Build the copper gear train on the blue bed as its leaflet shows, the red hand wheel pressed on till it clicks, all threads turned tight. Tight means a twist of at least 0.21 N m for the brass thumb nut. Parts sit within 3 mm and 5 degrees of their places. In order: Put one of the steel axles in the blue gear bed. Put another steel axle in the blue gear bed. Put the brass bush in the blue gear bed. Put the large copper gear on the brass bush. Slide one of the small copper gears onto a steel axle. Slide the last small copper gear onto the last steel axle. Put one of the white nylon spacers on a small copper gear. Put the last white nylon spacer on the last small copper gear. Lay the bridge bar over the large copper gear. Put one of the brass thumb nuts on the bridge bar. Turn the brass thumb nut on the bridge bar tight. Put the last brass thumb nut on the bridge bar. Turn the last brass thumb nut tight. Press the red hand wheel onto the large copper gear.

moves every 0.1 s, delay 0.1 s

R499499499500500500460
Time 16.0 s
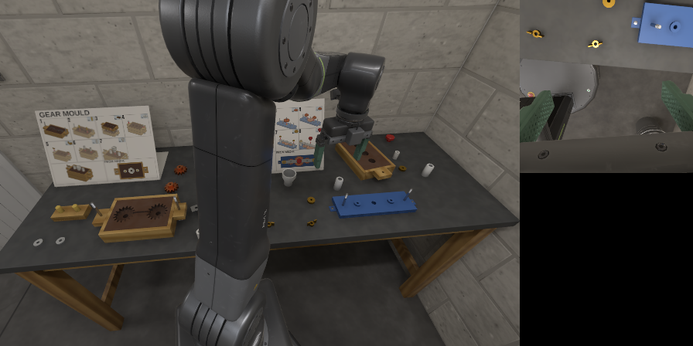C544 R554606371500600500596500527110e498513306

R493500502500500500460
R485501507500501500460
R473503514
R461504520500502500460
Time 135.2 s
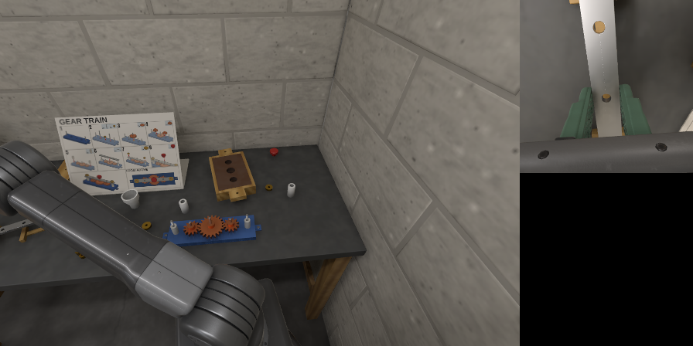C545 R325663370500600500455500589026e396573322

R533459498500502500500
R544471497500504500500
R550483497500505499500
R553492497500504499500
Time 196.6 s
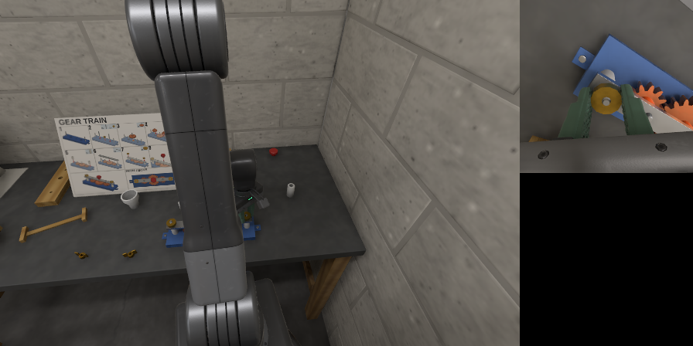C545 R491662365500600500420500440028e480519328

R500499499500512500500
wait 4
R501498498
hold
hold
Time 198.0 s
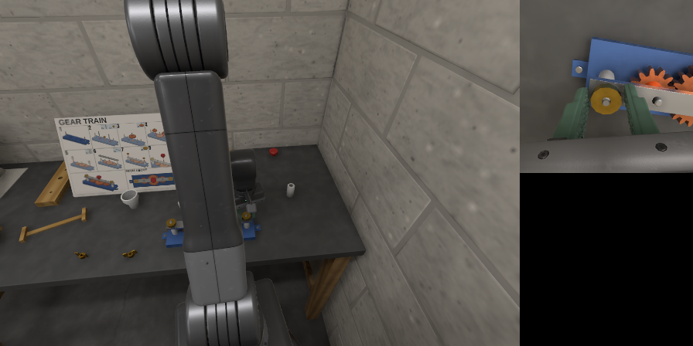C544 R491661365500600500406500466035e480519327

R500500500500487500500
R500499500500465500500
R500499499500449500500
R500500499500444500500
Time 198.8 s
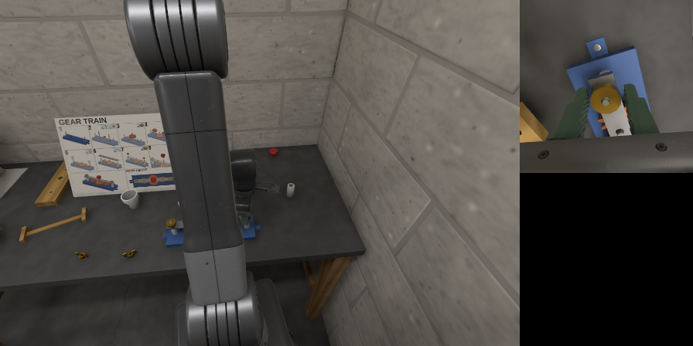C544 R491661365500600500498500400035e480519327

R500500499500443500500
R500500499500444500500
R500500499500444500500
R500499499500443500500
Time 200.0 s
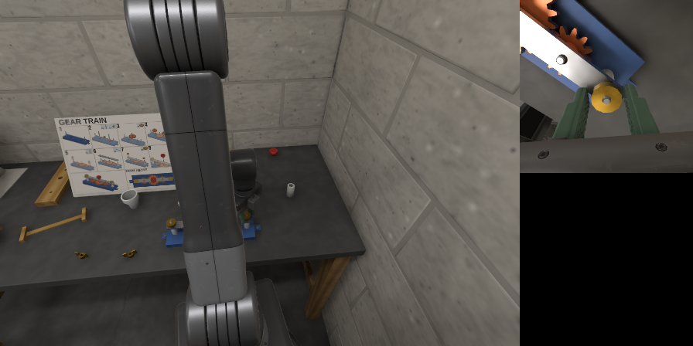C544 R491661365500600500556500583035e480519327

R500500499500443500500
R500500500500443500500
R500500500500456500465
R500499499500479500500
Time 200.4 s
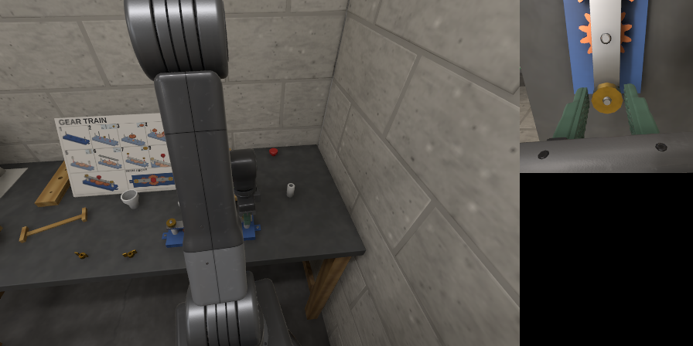C544 R491661365500600500475500597035e480519327

R500499499
hold
hold
hold
R500500499500513500500
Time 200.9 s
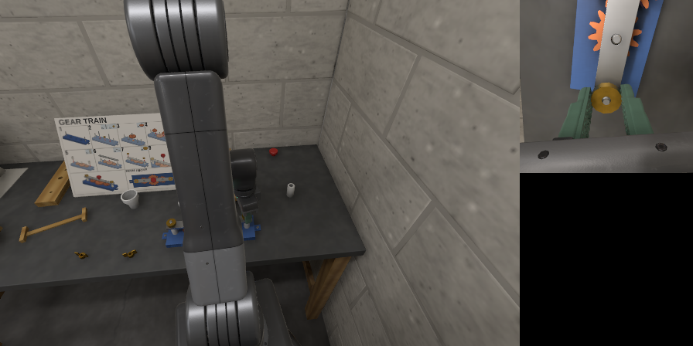C545 R491661365500600500466500594028e480519327

R500500499500536500500
R500500499500551500500
R500500499500556500500
R500500499500557500500
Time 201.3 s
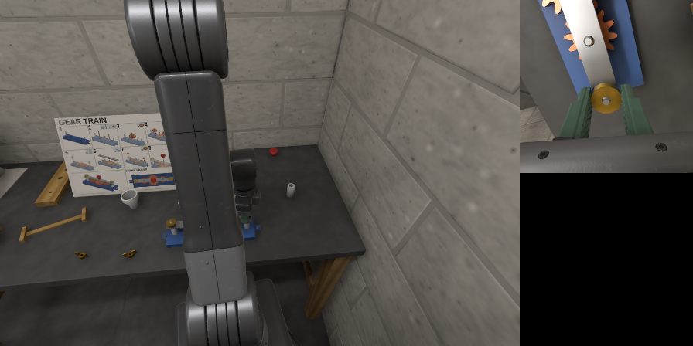C544 R491661365500600500521500598028e480519327

R500500499500557500500
R500500499500557500500
R500500499500557500500
R500500499500557500500
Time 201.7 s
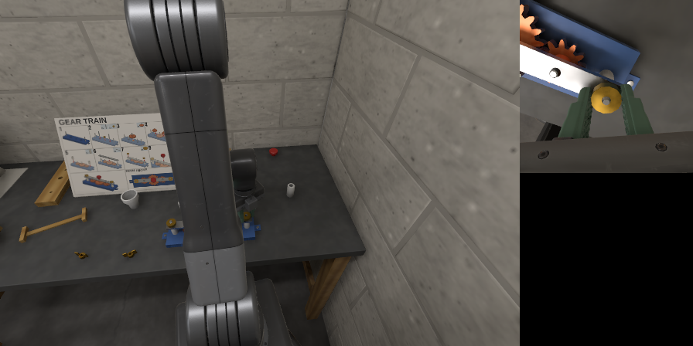C545 R491661365500600500582500557028e480519327

R500499499500556500500
R500499499500556500500
R500499499500557500500
R500499499500557500500
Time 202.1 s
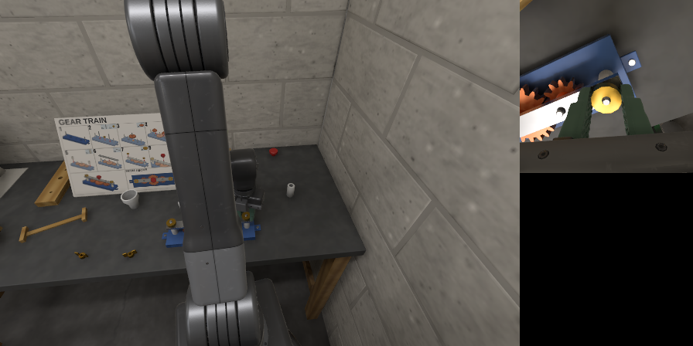C545 R491661365500600500594500466028e480519327

R500499499500557500500
R500499499500557500500
R500499499500557500500
R500499499500557500500
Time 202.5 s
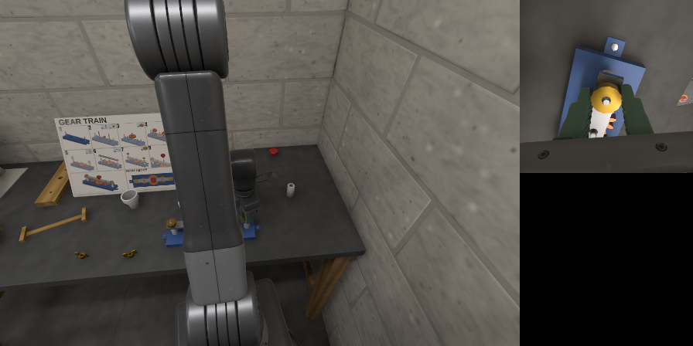C545 R491661365500600500535500406028e480519327

R500499499500557500500
R500499499500557500500
R500499499500557500500
R500499499500556500500
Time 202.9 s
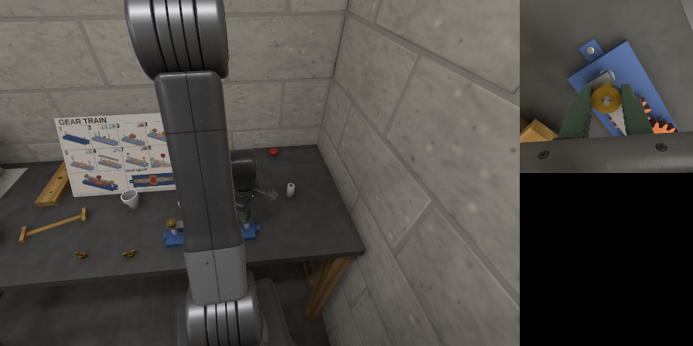C545 R491662365500600500462500408028e480519327

R500499499500556500500
R500499498500544500500
R500499498500522500500
hold
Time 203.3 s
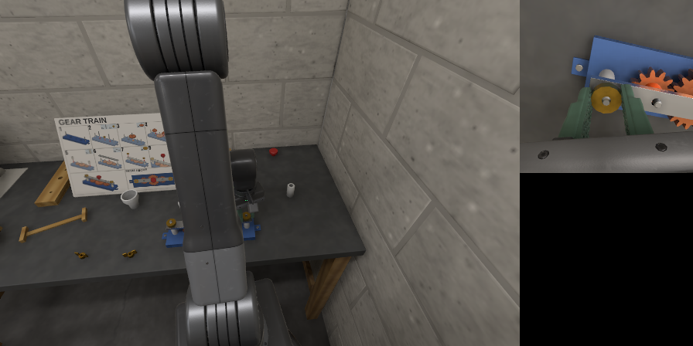C545 R491662365500600500407500464028e480519327

hold
R500499498500500500510
R500499498500500500507
hold
R500499498500499500500
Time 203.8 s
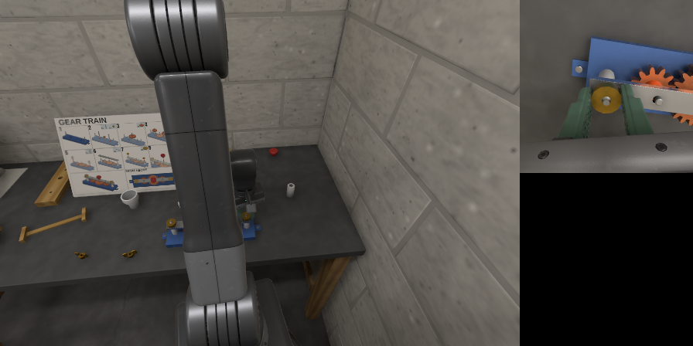C545 R491662365500600500406500467028e480519327

R500499500500495500500
R500500500500476500500
R500500500500455500500
R500499499500445500500
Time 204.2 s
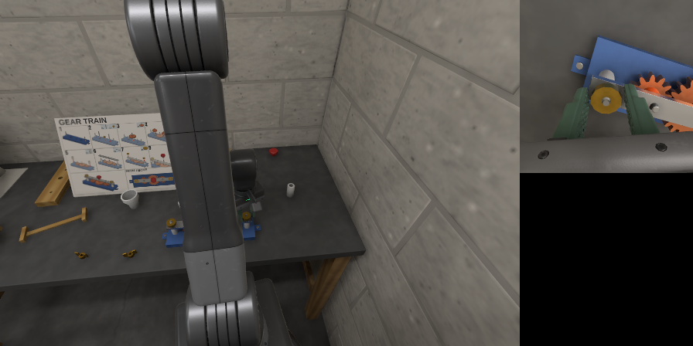C544 R491661365500600500417500444035e480519327

R500499499500443500500
R500500499500443500500
R500500500500443500500
R500500500500444500500
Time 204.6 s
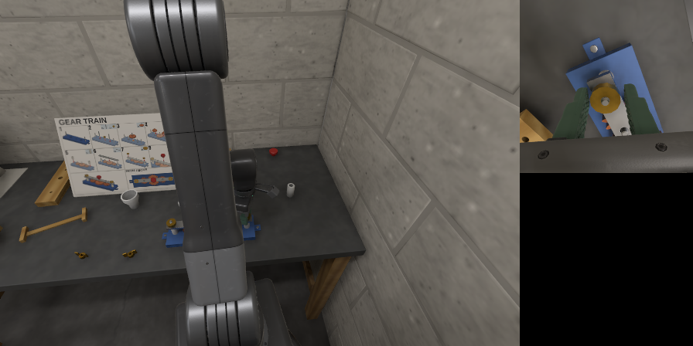C544 R491661365500600500488500401035e480519327

R500499499500444500500
R500499499500443500500
R500500499500443500500
R500500500500443500500
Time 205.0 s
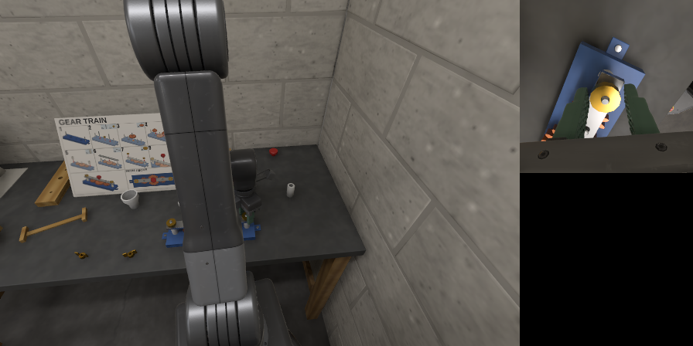C544 R491661365500600500567500426035e480519327

R500500500500443500500
R500499499500443500500
R500499499500444500500
R500499499500444500500
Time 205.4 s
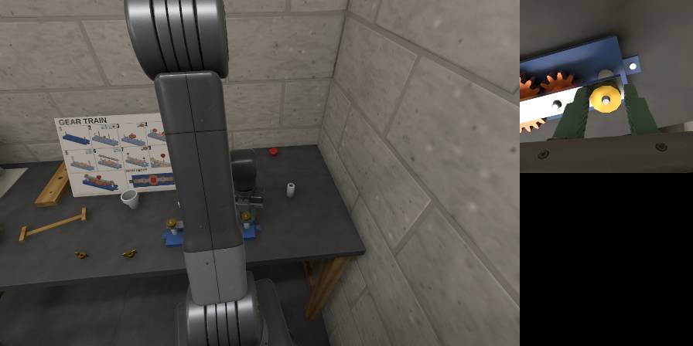C544 R491661365500600500600500502035e480519327

R500500500500443500500
R500500500500443500500
R500500499500443500500
R500499499500443500500
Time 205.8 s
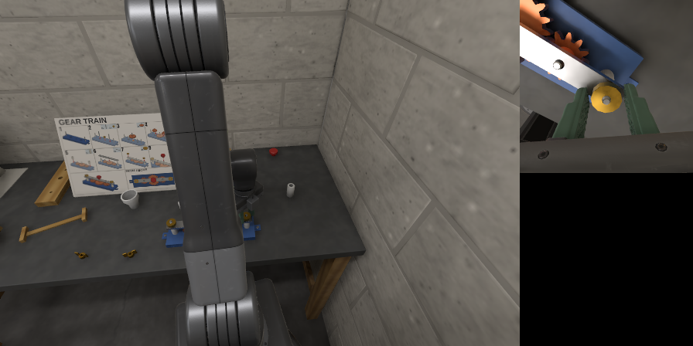C544 R491661365500600500564500577035e480519327

R500499499500443500500
R500500500501443500500
R500500500501447500465
R500500499500467500500
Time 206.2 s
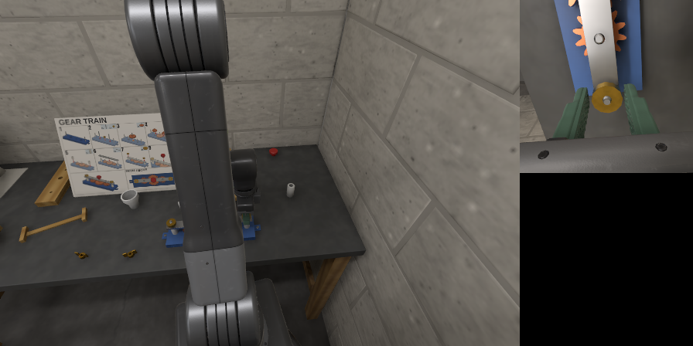C544 R491661365500600500494500600035e480519327

hold
hold
R500499499500504500500
R500499499500524500500
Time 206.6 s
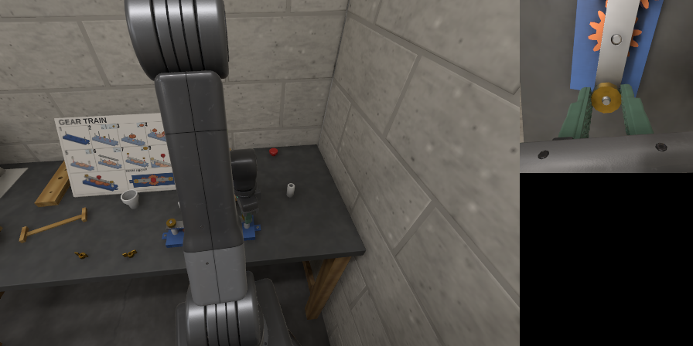C545 R491661365500600500466500594028e480519327

R500499499500546500500
R500499499500555500500
R500499499500556500500
R500499499500557500500
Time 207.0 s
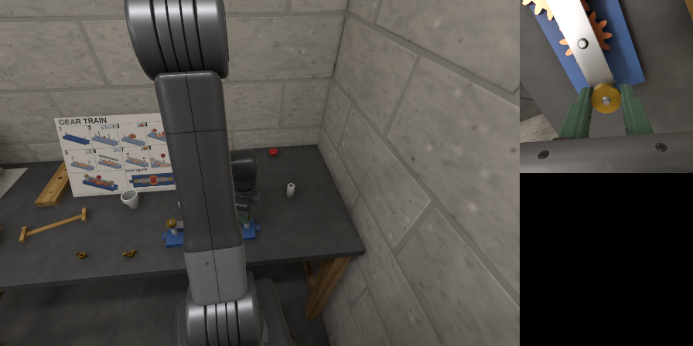C545 R491661365500600500531500595028e480519327

R500499499500557500500
R500499499500557500500
R500499499500557500500
R500499499500557500500
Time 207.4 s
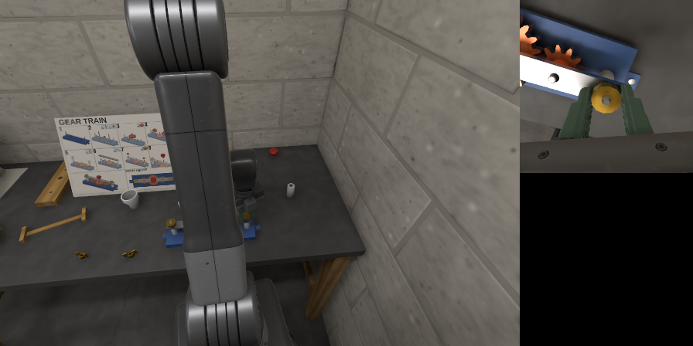C545 R491661365500600500592500538028e480519327

R500499499500557500500
R500499499500557500500
R500499499500556500500
R500499499500556500500
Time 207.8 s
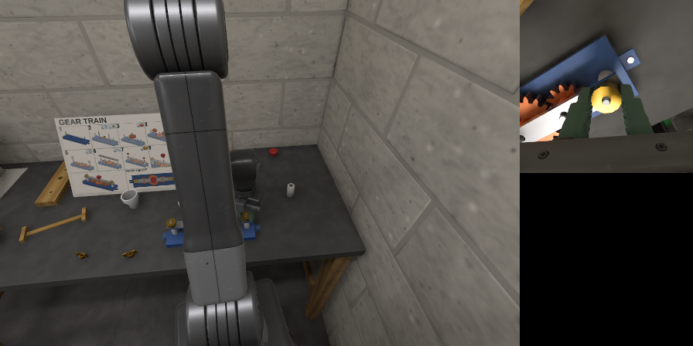C545 R491662365500600500594500465028e480519327

R500499499500557500500
R500499499500557500500
R500499499500557500500
R500499499500557500500
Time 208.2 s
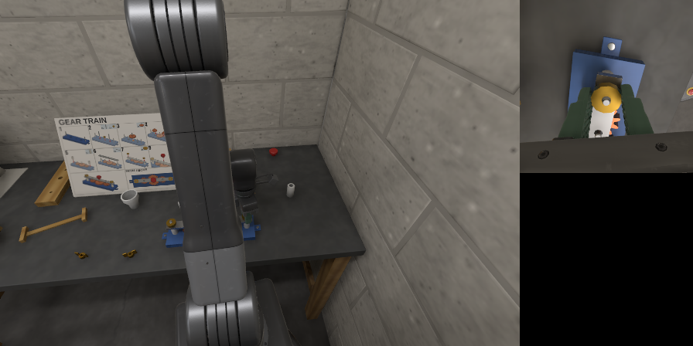C545 R491662365500600500535500406028e480519327

R500499499500557500500
R500499499500557500500
R500499499500557500500
R500499499500557500500
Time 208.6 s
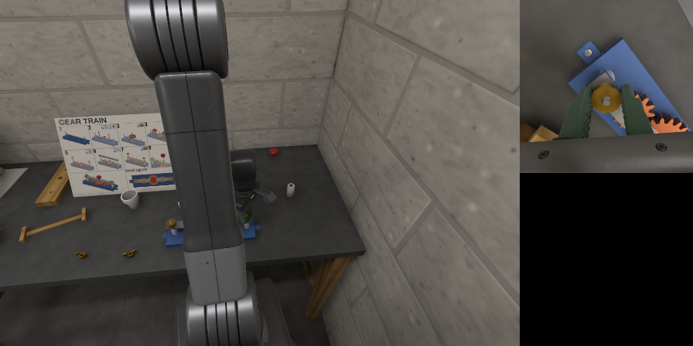C545 R491662365500600500443500418028e480519327

R500499499500553500500
R500499499500533500500
hold
R500498499500502500500
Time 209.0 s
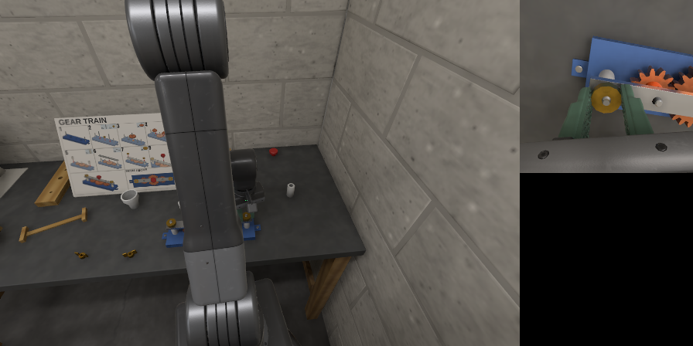C545 R491662365500600500407500464028e480519327

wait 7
R500497499500500500510
R500497499500500500507
hold
hold
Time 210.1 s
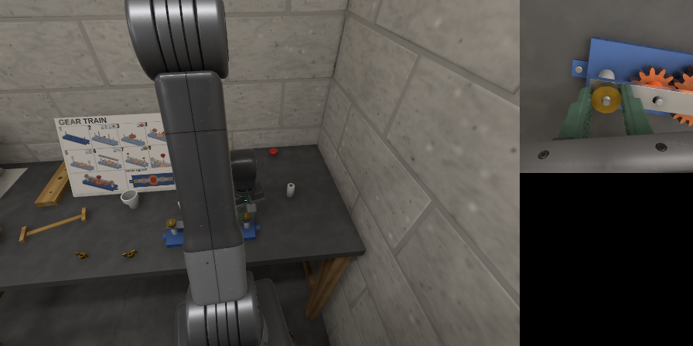C545 R491662365500600500406500466030e480519327

R500500499500486500500
R500501499500463500500
R500500499500447500500
R500499499500442500500
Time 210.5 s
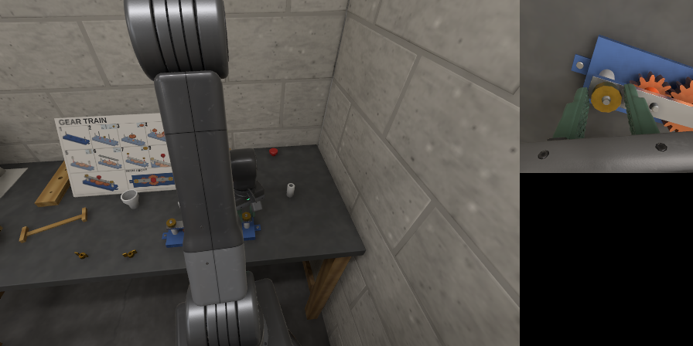C544 R491661365500600500418500443035e480519327

R500499499500441500500
R500500499500441500500
R500500499500442500500
R500500500500442500500
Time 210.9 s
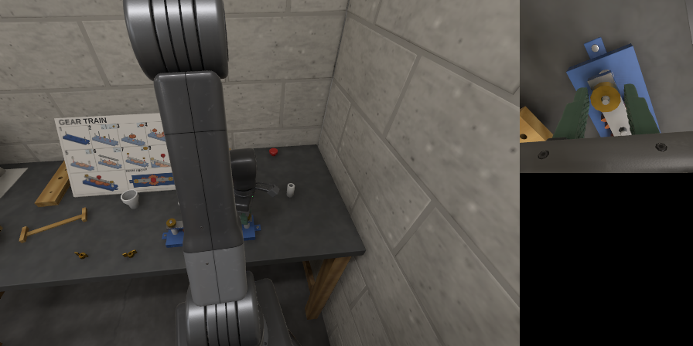C544 R491661365500600500492500400035e480519327

R500499500500441500500
R500499499500441500500
R500500499500441500500
R500500499500442500500
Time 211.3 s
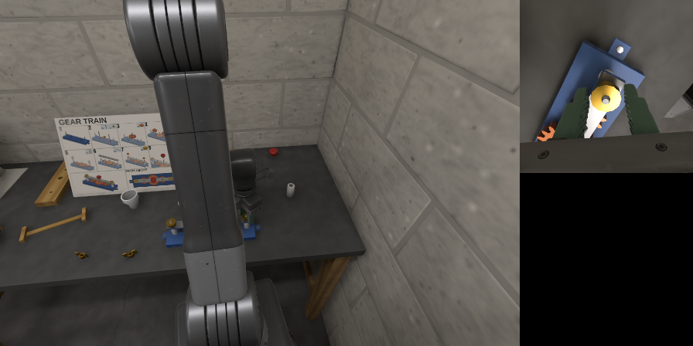C544 R491661365500600500564500423035e480519327

R500500500500442500500
R500499500500441500500
R500499499500441500500
R500499499500441500500
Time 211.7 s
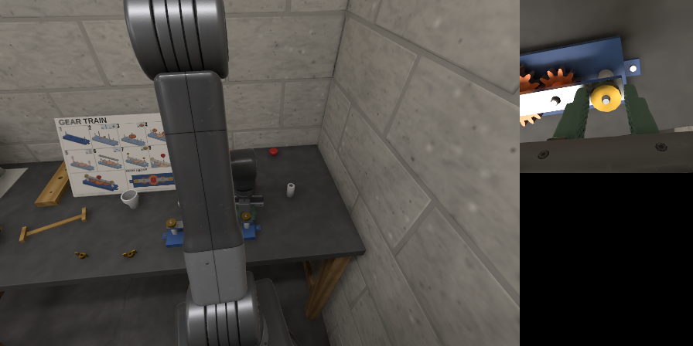C544 R491661365500600500599500511035e480519327

R500500499500441500500
R500500500500442500500
R500500500500442500500
R500500499500441500500
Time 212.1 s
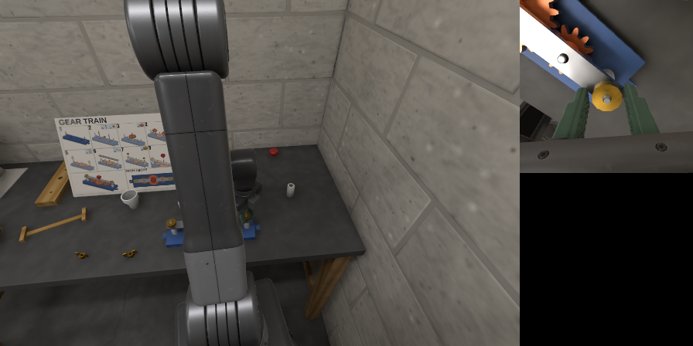C544 R491661365500600500554500584035e480519327

R500499499500441500500
R500499499500441500500
R500500500501441500500
R500500500501442500500
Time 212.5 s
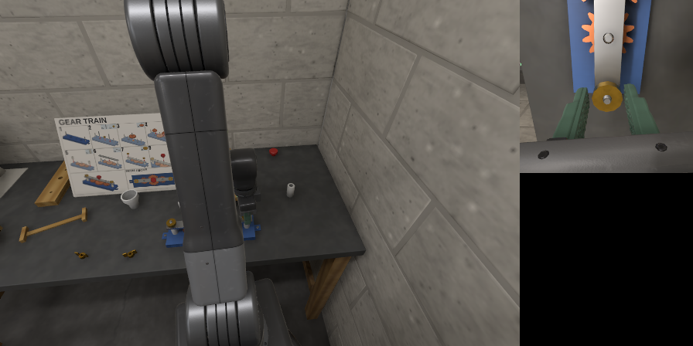C544 R491661365500600500469500595035e480519327

R500499499500442500500
R500499499500441500500
R500500499500454500465
R500500499500478500500
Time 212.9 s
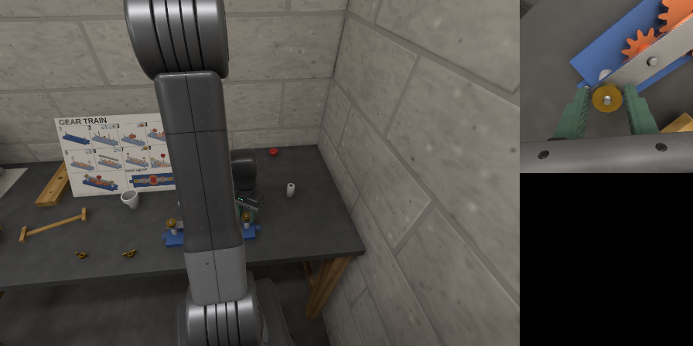C544 R491661365500600500407500536035e480519327

hold
hold
hold
hold
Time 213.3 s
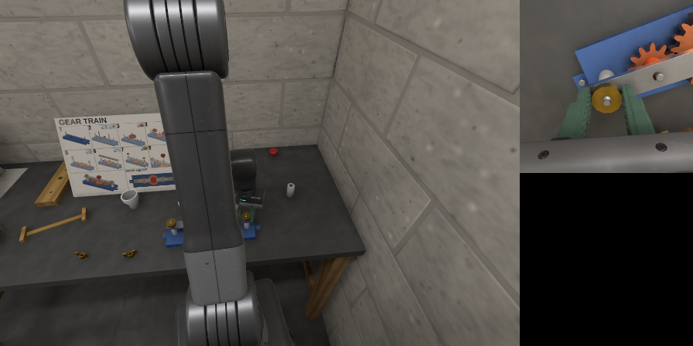C544 R491661365500600500402500517028e480519327

hold
hold
R500499500500523500500
R500499500500546500500
R501499500500555500500
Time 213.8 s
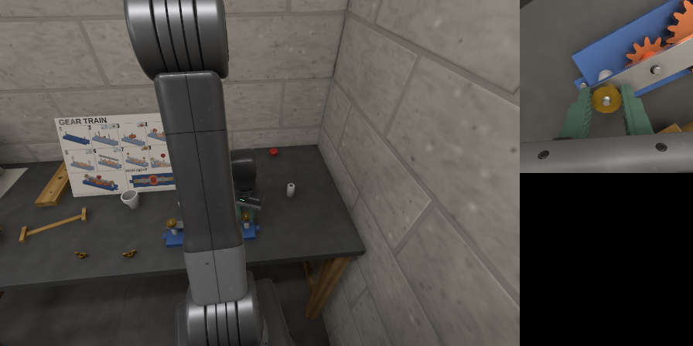C544 R491661365500600500408500540028e480519327

R501499500500555500500
R501499500500555500500
R501499499500555500500
R501499499500555500500
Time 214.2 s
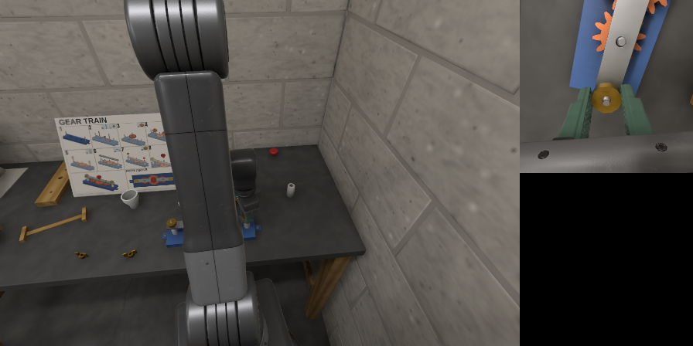C544 R491661365500600500468500595028e480519327

R501499499500555500500
R501499499500555500500
R501499498500555500500
R501499498500556500500
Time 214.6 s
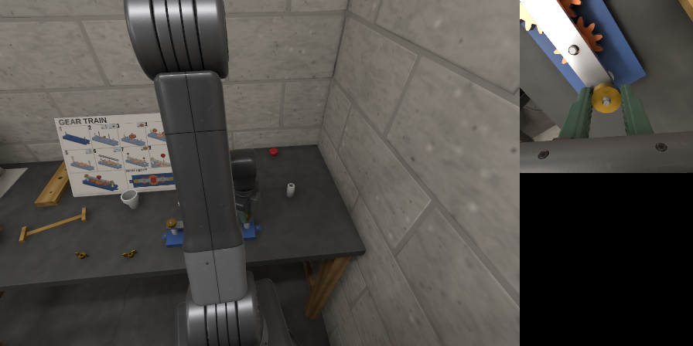C545 R491661365500600500548500588028e480519327

R501499498500556500500
R501499498500555500500
R501499498500555500500
R501499498500555500500
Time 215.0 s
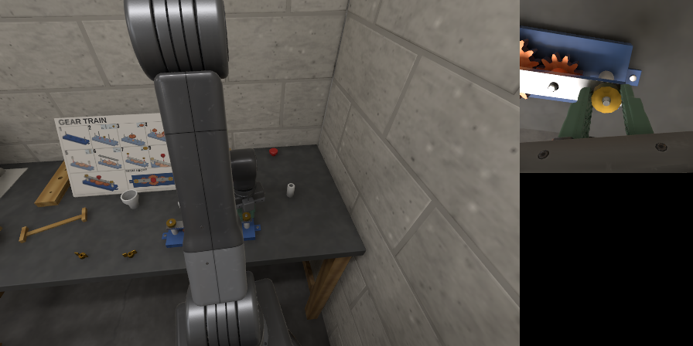C545 R491661366500600500594500533028e480519327

R501499498500555500500
R500499498500555500500
R500499498500555500500
R500499498500556500500
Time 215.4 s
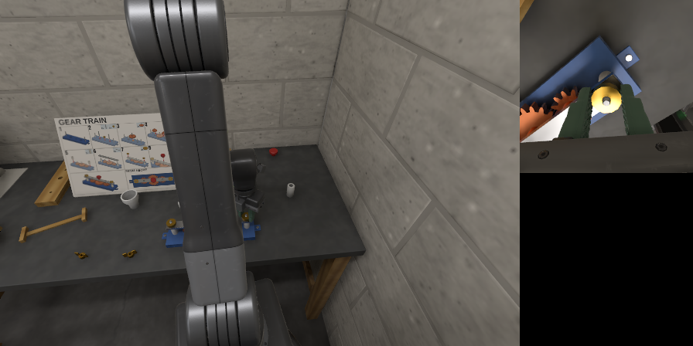C545 R491661366500600501583500444028e480519327

R500499498500556500500
R500499498500555500500
R499499498500555500500
R499499498500555500500
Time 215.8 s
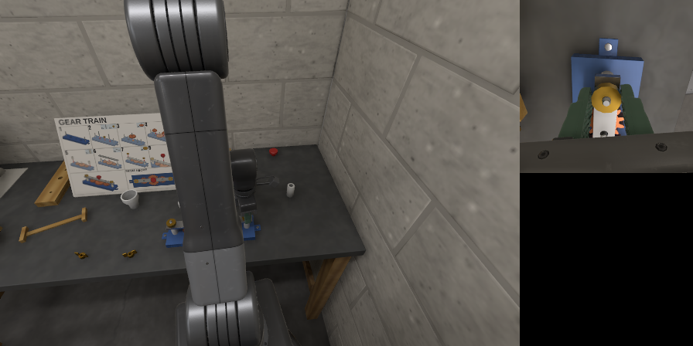C545 R491661365500600500524500403028e480519327

R499499499500555501500
R499498499500555501500
R499498499500552500500
R500499499500534500500
